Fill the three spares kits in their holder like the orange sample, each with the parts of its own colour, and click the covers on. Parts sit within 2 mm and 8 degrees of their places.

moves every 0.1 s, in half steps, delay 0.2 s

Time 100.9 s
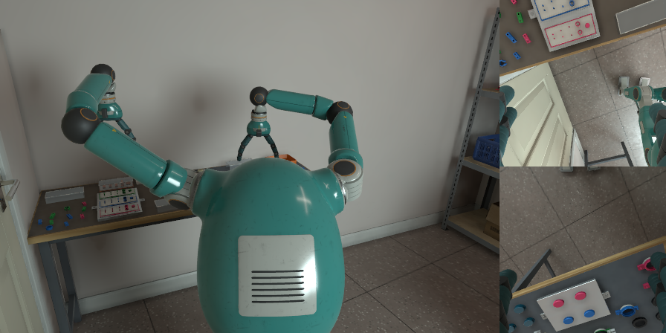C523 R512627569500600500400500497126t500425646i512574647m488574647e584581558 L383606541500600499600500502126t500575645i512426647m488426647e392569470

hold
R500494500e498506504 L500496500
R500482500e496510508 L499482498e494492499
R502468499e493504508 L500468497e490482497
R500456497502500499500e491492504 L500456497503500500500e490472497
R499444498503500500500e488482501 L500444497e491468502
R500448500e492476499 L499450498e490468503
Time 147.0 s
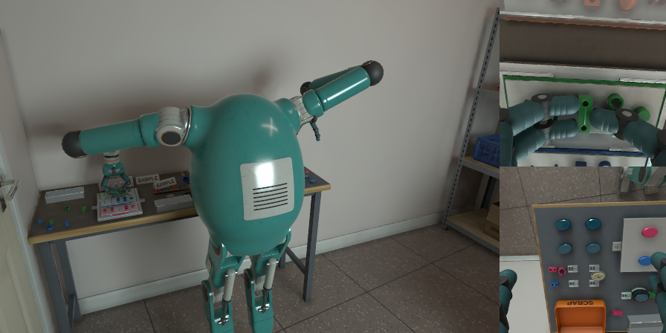C523 R570633640501600500408501462126t500425646i512574647m488574647e619549591 L358683599500600500593500536008t500515629i512489630m488489630e359601529

Lt500503500i500497500m500497500
hold
hold
Lt500499500i500498500m500498500
hold
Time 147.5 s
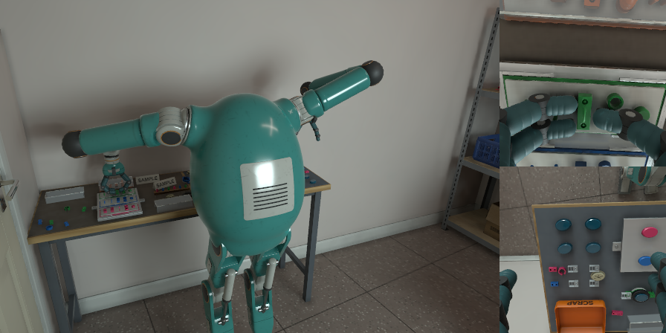C523 R570633640501600500408501462126t500425646i512574647m488574647e619549591 L358683599500600500593500536014t500518630i512487630m488486630e359601529

L499492496501496502500
L495478493501492502500
L483470479503480501500t500508499i500491500m500491500
L463474456503458503500t500510500i500489500m500489500
L447484437504438505500
L439494427507422506500
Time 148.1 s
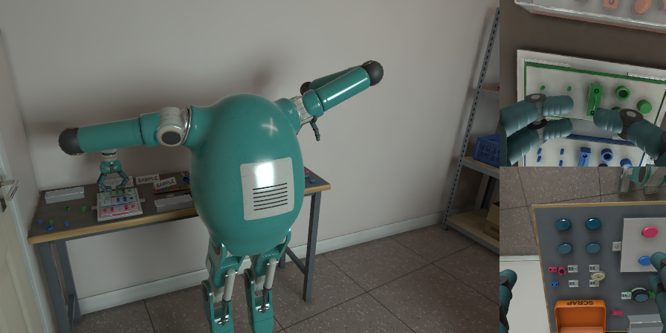C523 R570633640501600500408501462126t500425646i512574647m488574647e619549591 L355679596498600501588501547021t500520629i512482630m488482630e358598526

L436500424506416509500
L434504425504414509500
L439514432501422508500
L452524444498440507500
L467530461498460505500
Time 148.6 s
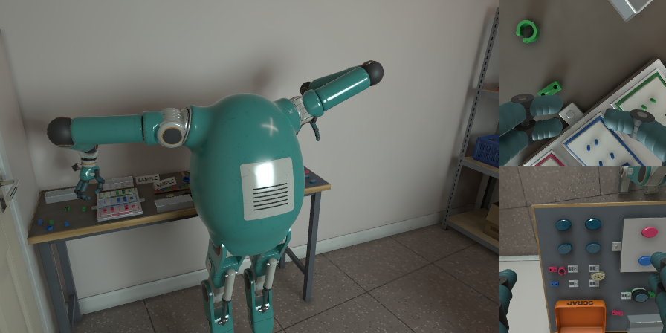C523 R570633640501600500408501462126t500425646i512574647m488574647e619549590 L337678576489599501532503595035t500527630i512475630m488474630e358586512

L484530482499478503500
L496524495501492502500
hold
hold
hold
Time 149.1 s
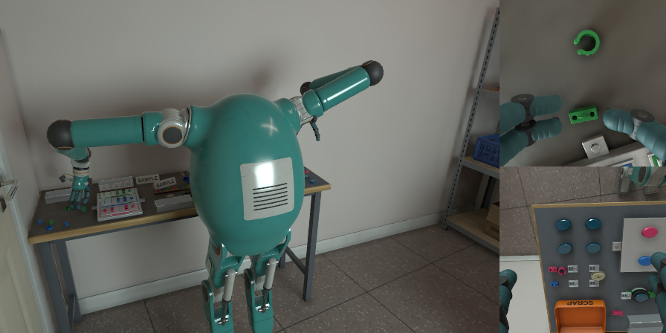C523 R570633640501600500408501462126t500425646i512574647m488574647e619549591 L331684569486599497506504600035t500527630i512474630m488474630e359588510

L500502500
L501506502
L501508502
L500510500
L500512500
L500512500
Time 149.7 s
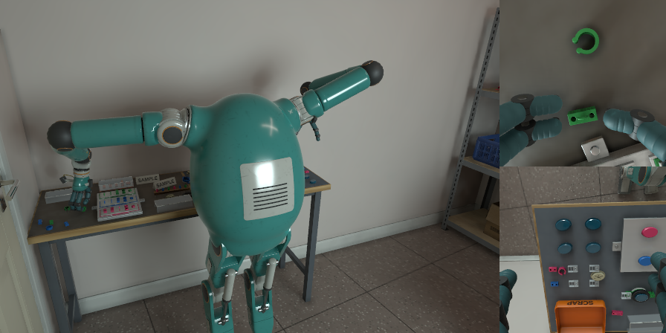C523 R570633640501600500408501462126t500425646i512574647m488574647e619549591 L332686569486599497506504600035t500527630i512474630m488474630e359589510

L500510500
L500508500
L500508500
L500500500
hold
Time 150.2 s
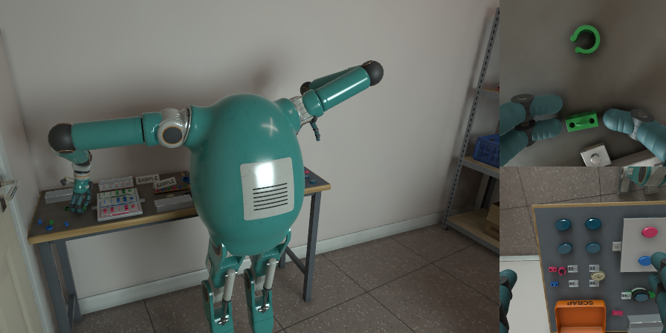C523 R570633640501600500408501462126t500425646i512574647m488574647e619549591 L332688569486599497507504600035t500527630i512474630m488474630e359591511

hold
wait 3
Lt500494500i500505500m500505501
hold
Li500505500m500505500
Lt500497500i500505500m500505500
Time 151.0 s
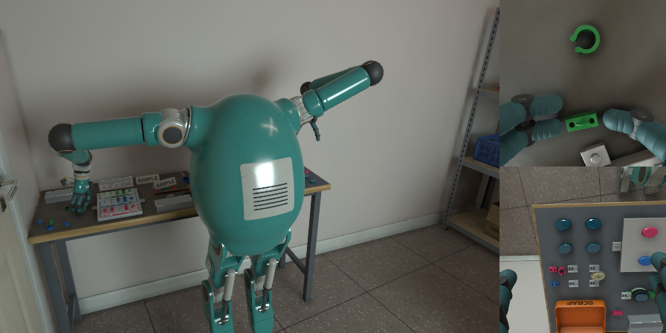C523 R570633640501600500408501462126t500425646i512574647m488574647e619549591 L332688569486599497506504600034t500526630i512475630m488475630e359591511

Li500505500m500505500
Lt500503500i500505500m500501500
Li500505500m500499500
Li500505500m500499500
Li500505500
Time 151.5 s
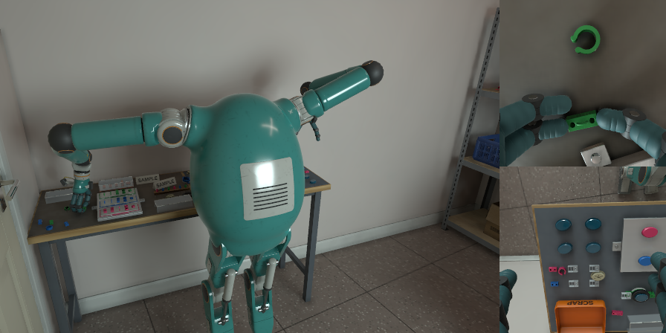C523 R570633640501600500408501462126t500425646i512574647m488574647e619549591 L332688569486599497507504600023t500521630i512483630m488480631e359591511

Li500505500
Li500505500
Li500505500
Li500505500
Lt500497500i500500499
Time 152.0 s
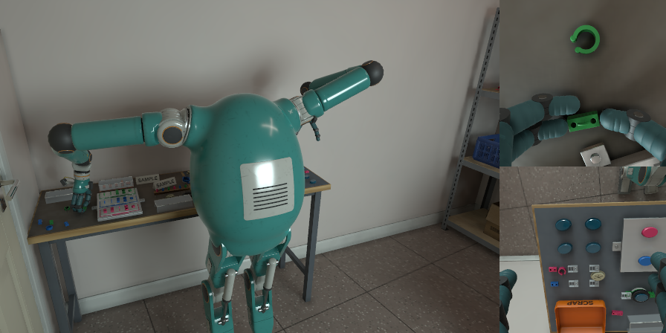C523 R570633640501600500408501462126t500425646i512574647m488574647e619549591 L332688569486599497507504600022t500524630i512490631m488480630e359591511

Lt500495499i500500499m500502500
hold
L500498500i500501500
L500492500t500498499m500503499
L500486500
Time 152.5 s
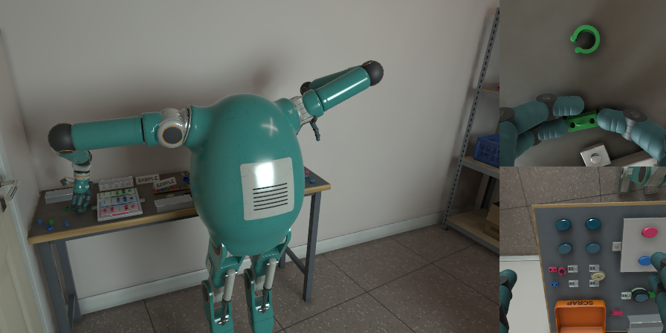C523 R570633640501600500408501462126t500425646i512574647m488574647e619549591 L332688569486599497507504600017t500521629i512493630m488480630e359591511

L499480498i500501500
L500480500t500498500
hold
hold
L500500500
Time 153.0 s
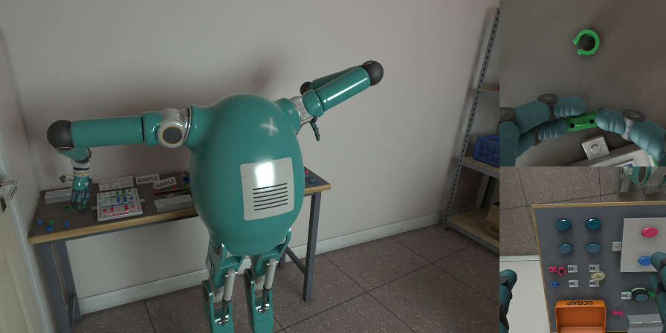C523 R570633640501600500408501462126t500425646i512574647m488574647e619549591 L332684569486599497506504600016t500520629i512494630m488480631e359588510

hold
L500494500
L501482502500498500500
L509470512500496500500
L520462529500496500500
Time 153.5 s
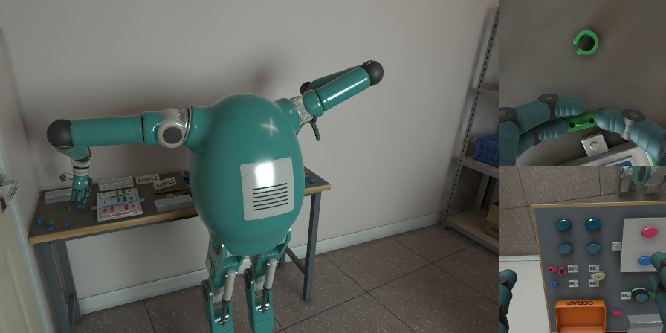C523 R570633640501600500408501462126t500425646i512574647m488574647e619549591 L332683569486599497506504600016t500520630i512494630m488480631e359587510

L532462548500494500500
L541474566499492498500
L547488576499492498500
L551500579500492500500
L548508573500492500500
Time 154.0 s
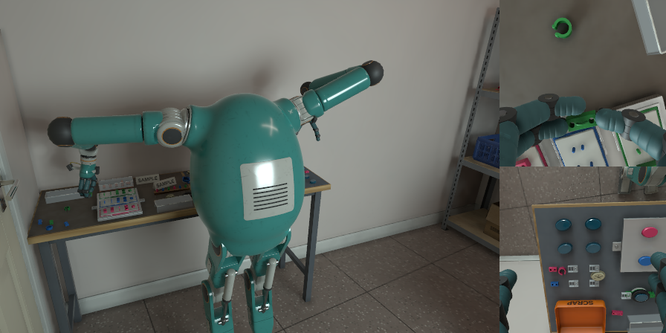C523 R570633640501600500408501462126t500425646i512574647m488574647e619549591 L337675577486599497502504600016t500520630i512494630m488480631e358588514

L538518558500494500500
L524526540500496500500t500497499i500501500m500504499
L513526521
L504520505500498500500
L502512499
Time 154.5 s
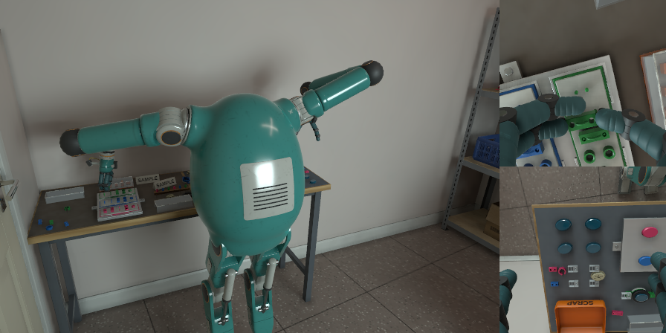C523 R570633640501600500408501462126t500425646i512574647m488574647e619549591 L349678596487599495495504600016t500520630i512494630m488480631e358600527

L500504500
Lm500505498
hold
L499502498
L499504498500502500500
L500506500
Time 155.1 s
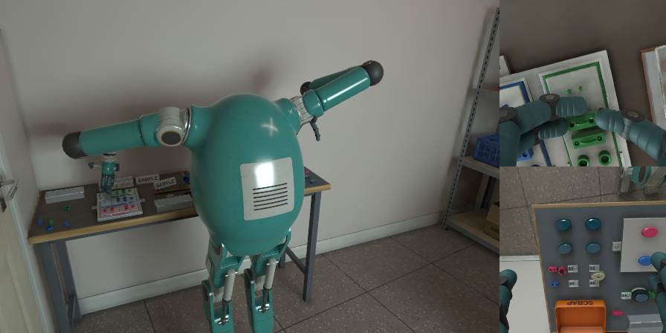C523 R570633640501600500408501462126t500425646i512574647m488574647e619549591 L350681597487599495494504600015t500519630i512495630m488480631e359602529

L500506500
L500506500
L500506500
L500506500
L500506500
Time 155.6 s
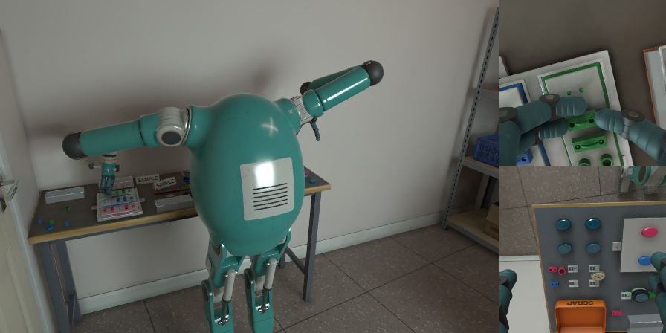C523 R570633640501600500408501462126t500425646i512574647m488574647e619549591 L350682597487599495495504600015t500519630i512495630m488480631e359603529

hold
L500502500
hold
hold
Lm500504499
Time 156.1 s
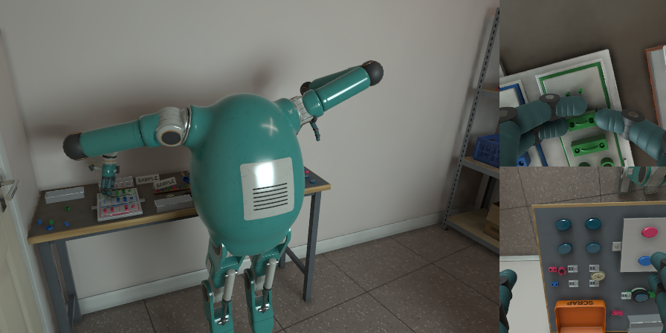C523 R570633640501600500408501462126t500425646i512574647m488574647e619549591 L350683597487599495495504600015t500519630i512495630m488480631e359604529

Lt500499500m500502500
Lt500501500m500499500
Lt500502500i500498500m500498500
Lt500503500i500496500m500497500
Lt500504500i500495500m500496500
Lt500505499i500486500m500495499
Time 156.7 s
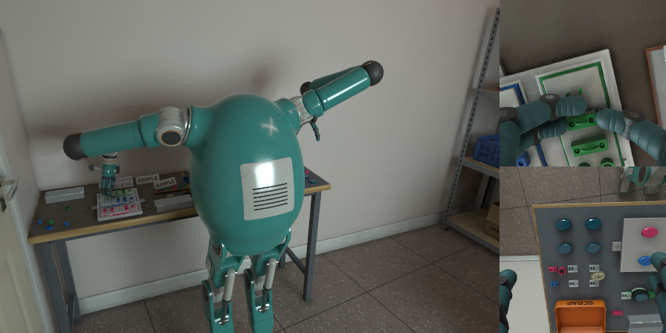C523 R570633640501600500408501462126t500425646i512574647m488574647e619549591 L350683597487599495495504600017t500521630i512495630m488479631e359604529

Lt500502499i500485500m500498499
Li500488501m500502500
Lt500499500
Li500497501m500502500
hold
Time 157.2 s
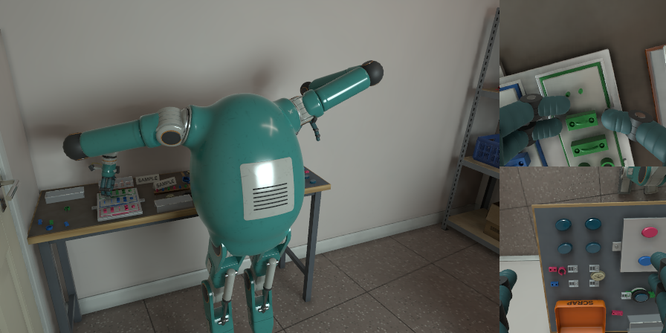C523 R570633640501600500408501462126t500425646i512574647m488574647e619549591 L350683597487599495495504600030t500525629i512480630m488475631e359604529

L500498500
L497488499
L495476498
L479474485501494497500t500499500i500501500m500501500
L459478467502488495500
L440484453502484495500
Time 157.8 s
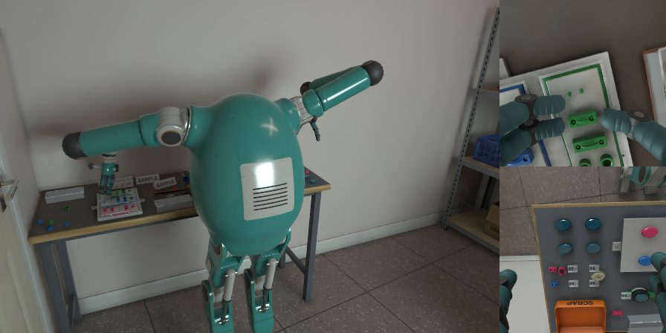C523 R570633640501600500408501462126t500425646i512574647m488574647e619549591 L349681597487599495495504600030t500524630i512477631m488477631e359602528

L431490446503482492500
L428498443505480491500
L428500443505478491500
L428506443503478492500
L429512444504480494500
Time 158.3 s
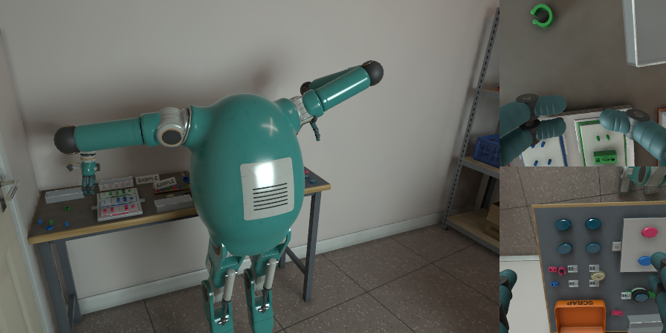C523 R570633640501600500408501462126t500425646i512574647m488574647e619549591 L333677584494600497480502598028t500523629i512478630m488478631e358594519

L440520453504484494500
L458528465503488497500
L477530481502494499500
L491526495
L498516501
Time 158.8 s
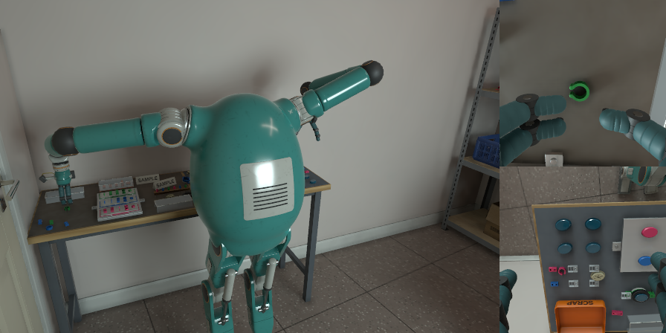C523 R570633640501600500408501462126t500425646i512574647m488574647e619549590 L316681571500600500463500593028t500523629i512478630m488478631e358595515

L501506502500500500500
hold
hold
hold
L502504499500502500500
L501508497500504500500
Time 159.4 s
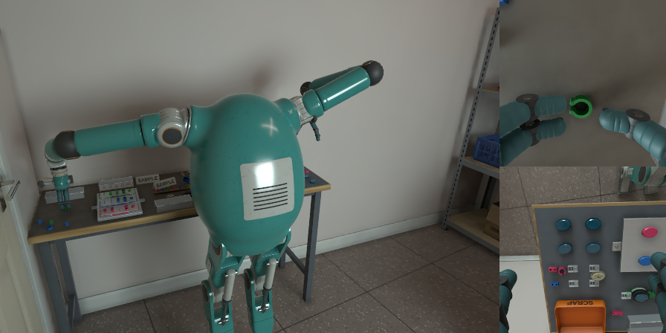C523 R570633640501600500408501462126t500425646i512574647m488574647e619549591 L315685570500600500463500593028t500523629i512478630m488478631e359598516

L501510497500504500500
L500510500
L500512500
L500512500
L500510500
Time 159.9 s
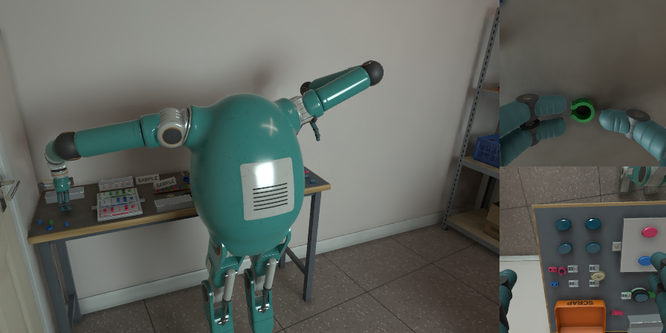C523 R570633640501600500408501462126t500425646i512574647m488574647e619549591 L316687570500600500465500594028t500523629i512478630m488478631e359599516

L500508500
L501506502
L500500500
hold
hold
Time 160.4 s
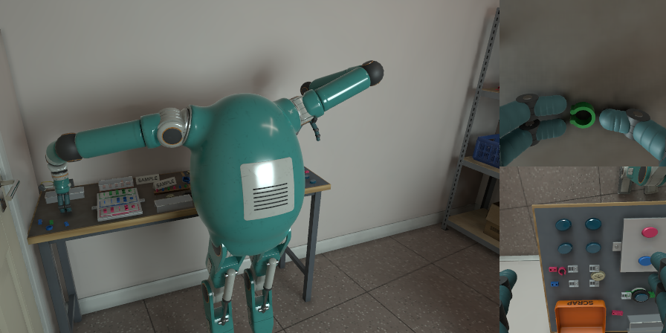C523 R570633640501600500408501462126t500425646i512574647m488574647e619549591 L316688570500600500465500594028t500523629i512478630m488478630e359600517

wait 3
Lt500496500i500505500m500505500
hold
Lt500496500i500505500m500505500
Lt500497500i500505500m500505500
Lt500497500i500505500m500505500
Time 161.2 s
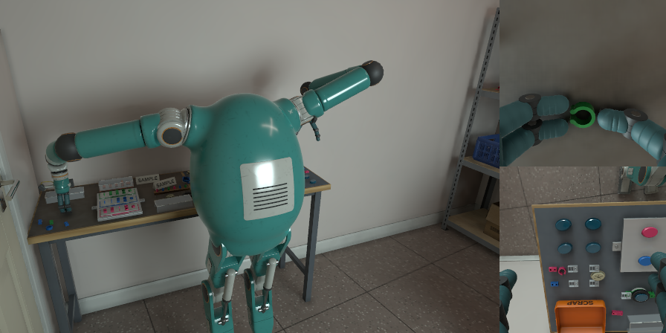C523 R570633640501600500408501462126t500425646i512574647m488574647e619549591 L316688570500600500465500594023t500521630i512481630m488481631e359600517

Lt500497500i500505500m500505500
Lt500501499i500500499m500500499
Lt500498498i500501499m500501499
L501498502
L500492500t500497499i500502500m500502500
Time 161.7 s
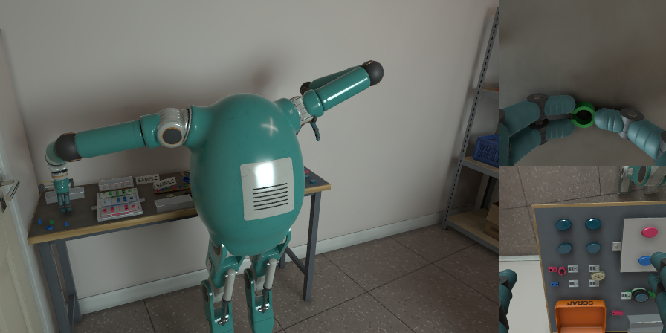C523 R570633640501600500408501462126t500425646i512574647m488574647e619549591 L316688570500600500465500594017t500519630i512485631m488485631e359600517

L500484500i500502499m500503499
L500478500i500503499
L500480500
hold
hold
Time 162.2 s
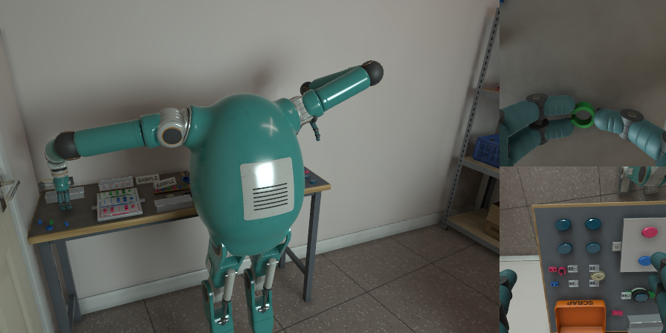C523 R570633640501600500408501462126t500425646i512574647m488574647e619549591 L316685570500600500465500594016t500518629i512485631m488485631e359598516

hold
L503486503
L514472507
L534464521
L556466534
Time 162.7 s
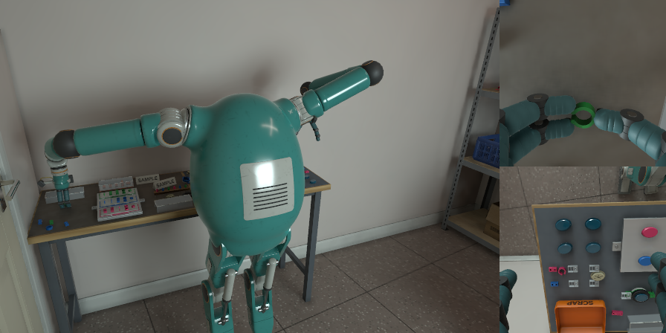C523 R570633640501600500408501462126t500425646i512574647m488574647e619549591 L316683570500600500465500594016t500518629i512486630m488485631e359597515

L572472547
L583482553
L589490557
L589494557500498500500
L592498558
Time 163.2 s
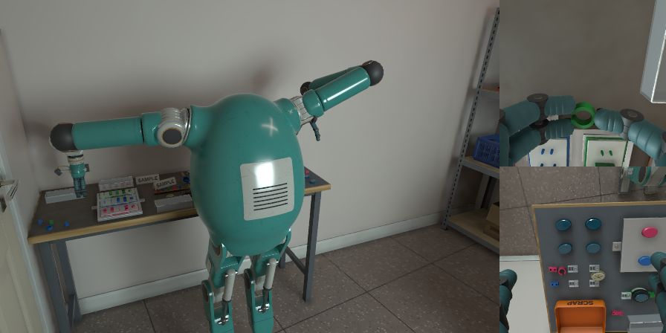C523 R570633640501600500408501462126t500425646i512574647m488574647e619549591 L332675580500600500465499594016t500518629i512486630m488485631e358591515

L591502556
L591506556499500498500
L586510554
L574514546
L557520535
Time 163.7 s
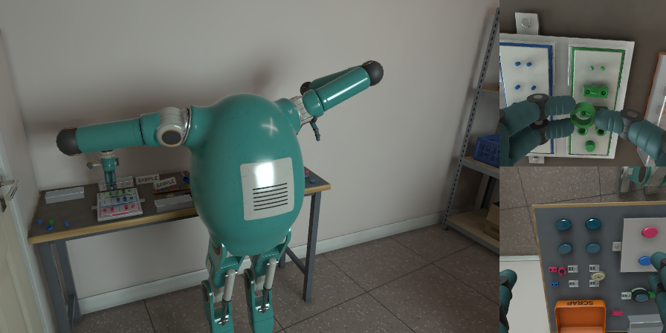C523 R570633640501600500408501462126t500425646i512574647m488574647e619549591 L357675596500600500464500593016t500518629i512486630m488485631e358598524

L532524522
L513524510
L503514503
hold
hold
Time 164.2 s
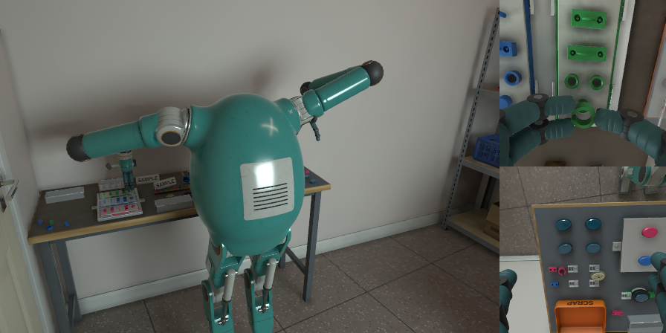C523 R570633640501600500408501462126t500425646i512574647m488574647e619549591 L370680604500600500464500593016t500518629i512486630m488485631e360606532

hold
L499502498500498500500
L499504498
L499506498500498500500
L500508500
L500506500
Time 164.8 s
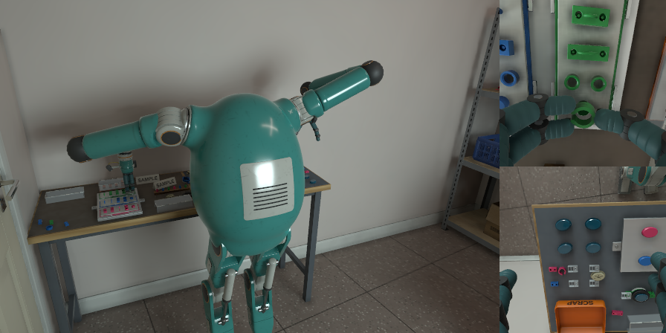C523 R570633640501600500408501462126t500425646i512574647m488574647e619549591 L370682604500600500463500593016t500518629i512486630m488485631e360607532

L500504500
L500504500
L500504500
L500504500
hold
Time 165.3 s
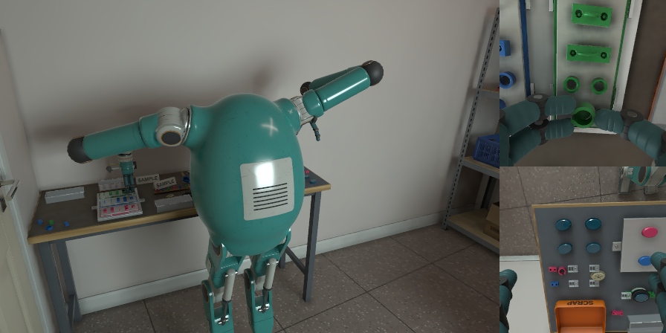C523 R570633640501600500408501462126t500425646i512574647m488574647e619549591 L370683604500600500463500593016t500518629i512486630m488485631e360608532

L500500500
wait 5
Lt500499500
Li500501500m500501500
Lt500501500i500499500m500499500
Lt500502500i500498500m500498500
Lt500503500i500497500m500497500
hold
Lt500501500
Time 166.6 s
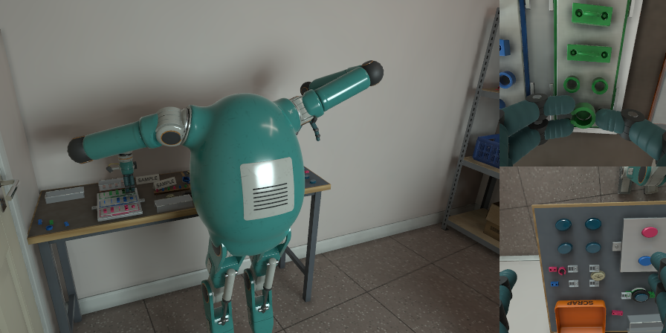C523 R570633640501600500408501462126t500425646i512574647m488574647e619549591 L370683604500600500463500593019t500520629i512485630m488484631e360608532

Lt500499500i500498500m500498500
hold
L500498500
Li500499500
L500492500
L500488500t500495500i500504500m500505500
L501486497i500505500
L501488497498502501500t500495500i500505500m500505500
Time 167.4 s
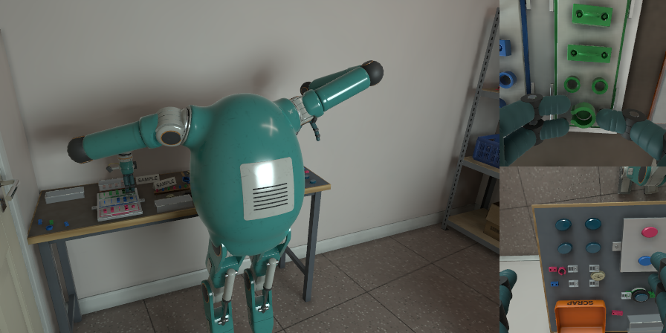C523 R570633640501600500408501462126t500425646i512574647m488574647e619549591 L370682604500600500463500593022t500520629i512481631m488481631e360607532

Lt500501500i500505500m500506500
L500500500500502500500i500505500m500505500
Li500505500m500506500
L500502500i500505500m500506500
L500506500i500505500m500506500
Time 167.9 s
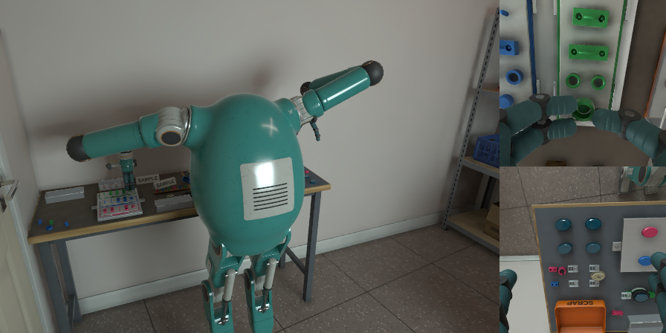C523 R570633640501600500408501462126t500425646i512574647m488574647e619549591 L370680604500600499464501593012t500517630i512488631m488488631e360606532

L500512500i500505500
L500514500t500496499i500501499m500502499
L500518500t500493497i500502498m500502498
L500522500t500490496i500503498m500504498
L501526497t500491496i500504499m500504498
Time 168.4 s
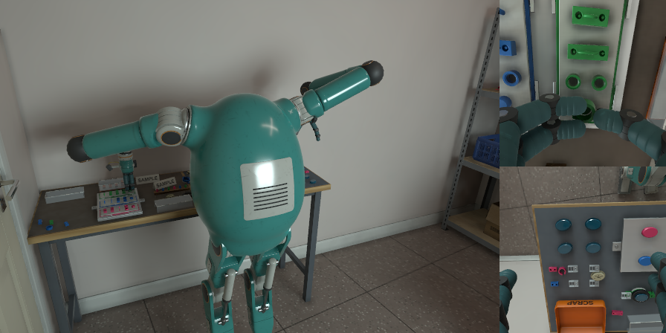C523 R570633640501600500408501462126t500425646i512574647m488574647e619549591 L371681604500600500464500593005t500518630i512495629m488496630e360607532

L502530495
L502530493t500493498i500502501
Lm500500502
L503524490t500497500i500497504m500498504
Lt500499501m500497505
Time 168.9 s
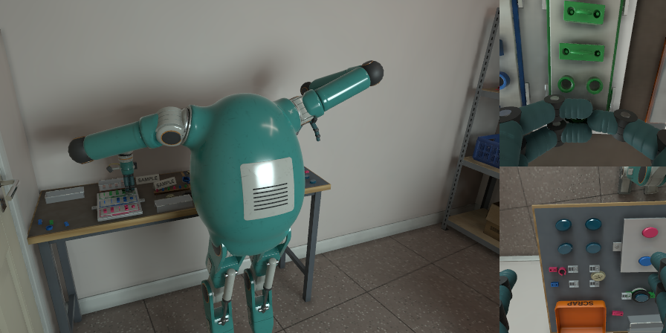C523 R570633640501600500408501462126t500425646i512574647m488574647e619549591 L370684605500600501464499593000t500512627i512500625m488501625e361608533

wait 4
L501508487497498499500
L496494478497494499500t500499501i500495505m500495505
L476484456497482499500t500501500i500491504m500491504
L456480432498472501500t500504500i500486503m500485503
L443484415500462500500t500507501i500483502m500481502
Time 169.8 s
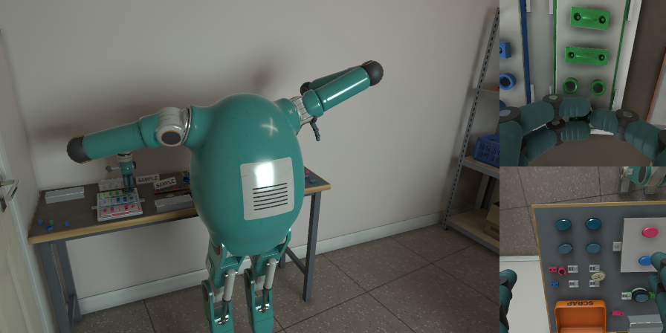C523 R570633640501600500408501462126t500425646i512574647m488574647e619549591 L369682603500600501461499592001t500516630i512497629m488499628e360607532

L409498390493448503500t500505501i500486501
R492496497 L495504498501500497500t500491499i500501500m500499500 B500500500
Lt500488499i500505500m500505500
Lt500487498
Lt500490498
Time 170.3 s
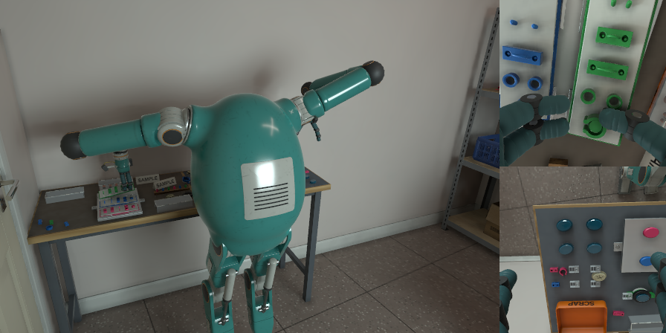C523 R571633640500600499408500462126t500425646i512574647m488574647e620549590 L369678599501600504454497589025t500523631i512481631m488481631e359602525

R500502500
L495506493t500497497m500502499
Lt500497496i500503498m500505497
Lt500498497m500504498
L496506495496496501500t500498500i500501500m500501500
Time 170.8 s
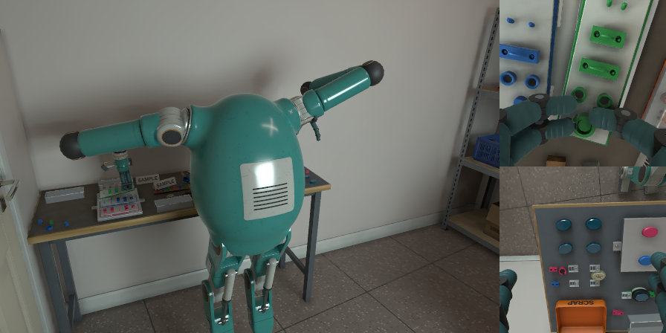C523 R570632640501600500408501462126t500425646i512574647m488574647e620549590 L368677600502600505453496588011t500514631i512487631m488486631e359601525

L495508498494494502500t500500501i500497501m500498501
L496510501490494502500m500497501
L494512502488494503500m500498501
L494512502489494504500
L496512501489494504500
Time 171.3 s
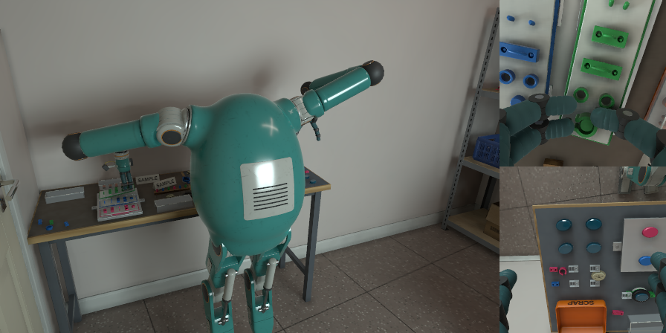C523 R570632640501600500408501462126t500425646i512574647m488574647e620549590 L368678600501600501451500587013t500516631i512486630m488485631e359603527

L496512501490494506500
L497512503490496508500
L496510501492496507500
L497510499493498505500
L497508499497498503500
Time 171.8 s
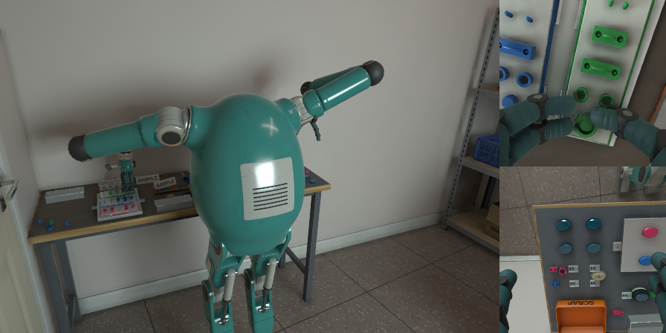C523 R570632640501600500408501462126t500425646i512574647m488574647e620549590 L368681601495600492448505585014t500516631i512486630m488484632e360607534

L497506497499498503500
hold
hold
hold
L497502497498498501500
L497504497496500501500
